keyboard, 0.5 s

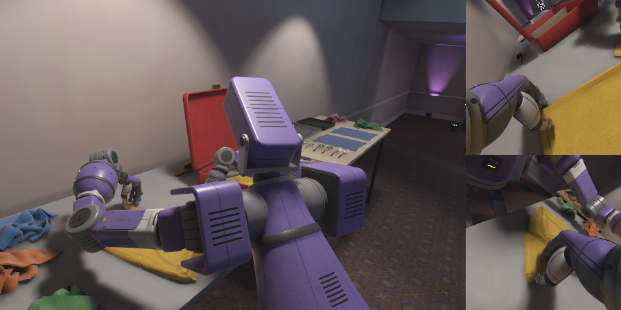R -31 571 1009, 0 100 0, -44 0 -90, 30, tips 15 25 125, 21 69 126, 4 69 126, -13 70 121. L -320 572 1078, 0 100 0, -44 0 -90, 30, tips 14 -24 125, 21 -69 126, 4 -70 125, -13 -69 122. Base. Camera 604, 3 31 95, 100 -9 0

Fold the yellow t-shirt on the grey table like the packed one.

R> d1 f15 s2 i1 l1 L> f15 s1 k1 j1
